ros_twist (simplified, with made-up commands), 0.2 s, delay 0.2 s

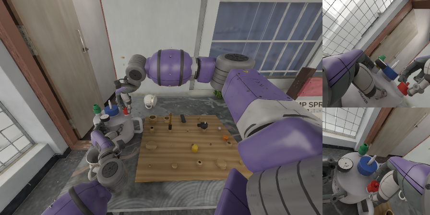R 606 -286 172, 1 0 -100, 100 0 1, 38, tips 15 20 124, 24 73 125, 7 73 125, -10 40 66. L 593 -202 132, 60 -79 -12, -79 -57 -21, 41, tips 17 -9 124, 15 -85 125, 6 -44 74, -10 -40 66. Base. Head -48 31. Camera 182 -67 442, 58 -64 -51, -74 -67 0

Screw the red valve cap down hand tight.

right_twist: {linear: {x: 0.000, y: 0.000, z: 0.000}, angular: {x: 0.00, y: 0.00, z: 0.00}}
right_gripper: {position: 0.026}
right_thumb: {thumb_x: 0.001, thumb_y: -0.010, thumb_z: 0.000}
right_index: {index_x: 0.000, index_y: -0.019, index_z: 0.000}
right_middle: {middle_x: 0.000, middle_y: -0.008, middle_z: 0.000}
right_ring: {ring_x: 0.000, ring_y: 0.000, ring_z: 0.000}
left_twist: {linear: {x: 0.000, y: 0.000, z: 0.000}, angular: {x: 0.00, y: 0.00, z: 0.00}}
left_gripper: {position: 0.038}
left_thumb: {thumb_x: 0.000, thumb_y: 0.000, thumb_z: 0.000}
left_index: {index_x: 0.000, index_y: 0.000, index_z: 0.000}
left_middle: {middle_x: 0.000, middle_y: 0.000, middle_z: 0.000}
left_ring: {ring_x: 0.000, ring_y: 0.000, ring_z: 0.000}
cmd_vel: {linear: {x: 0.000, y: 0.000}, angular: {z: 0.00}}
head: {pan: 0.00, tilt: 0.00}
